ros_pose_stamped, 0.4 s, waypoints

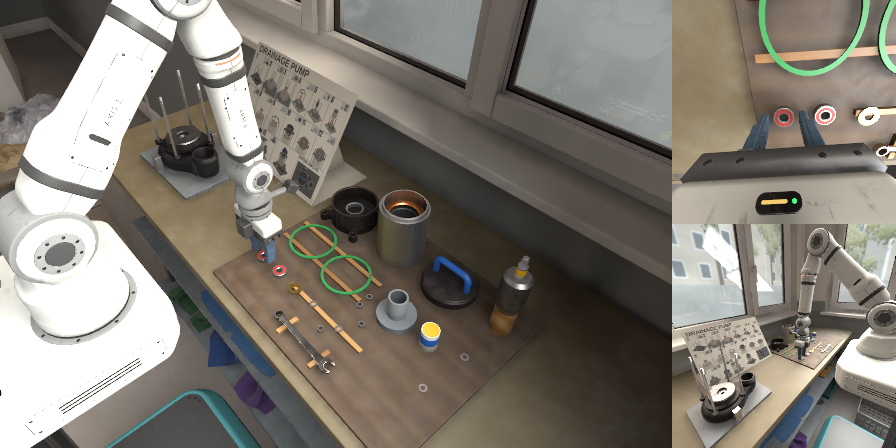R 416 16 33, 1 0 -100, 0 -100 0, 42. Base. Camera 45 -650 809, 49 55 -68, 74 -67 -1
pose: {position: {x: 0.4163, y: 0.0160, z: 0.0328}, orientation: {x: -1.000, y: 0.000, z: -0.004, w: 0.001}}
gripper: {position: 0.0421}
base: {forward: 0.0000, left: 0.0000, turn_left: 0.000}

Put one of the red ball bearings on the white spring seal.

pose: {position: {x: 0.4160, y: 0.0158, z: 0.0272}, orientation: {x: -1.000, y: -0.002, z: -0.004, w: 0.001}}
base: {forward: -0.0001, left: 0.0000, turn_left: 0.000}
